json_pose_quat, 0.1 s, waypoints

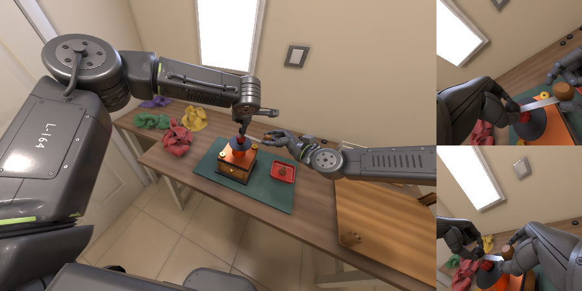R 545 -85 229, 22 91 -36, 97 -24 0, 18, tips 13 18 104, 13 61 105, 5 36 62, -8 34 56, -18 33 50. L 567 -3 239, 0 0 -100, -100 -5 0, 11, tips 12 -23 104, 12 -56 105, 6 -38 53, -8 -36 47, -18 -35 43. Base. Camera 135 13 576, 70 13 -70, 18 -98 0
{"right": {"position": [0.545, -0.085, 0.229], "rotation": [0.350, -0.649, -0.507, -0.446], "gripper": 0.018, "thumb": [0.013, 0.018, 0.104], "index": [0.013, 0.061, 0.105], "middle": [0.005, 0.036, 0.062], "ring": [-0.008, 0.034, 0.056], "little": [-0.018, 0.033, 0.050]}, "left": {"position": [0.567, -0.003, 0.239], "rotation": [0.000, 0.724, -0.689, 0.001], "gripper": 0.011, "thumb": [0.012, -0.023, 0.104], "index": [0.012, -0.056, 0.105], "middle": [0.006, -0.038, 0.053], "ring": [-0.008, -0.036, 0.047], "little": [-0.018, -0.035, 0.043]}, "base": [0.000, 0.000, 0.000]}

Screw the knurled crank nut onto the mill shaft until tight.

{"right": {"position": [0.545, -0.084, 0.229], "rotation": [0.351, -0.649, -0.507, -0.446], "middle": [0.006, 0.037, 0.061], "ring": [-0.008, 0.034, 0.055]}, "left": {"position": [0.566, -0.002, 0.237], "rotation": [0.001, 0.467, -0.884, 0.002], "gripper": 0.000, "thumb": [0.014, -0.035, 0.101], "index": [0.015, -0.043, 0.101], "middle": [0.006, -0.037, 0.054]}}
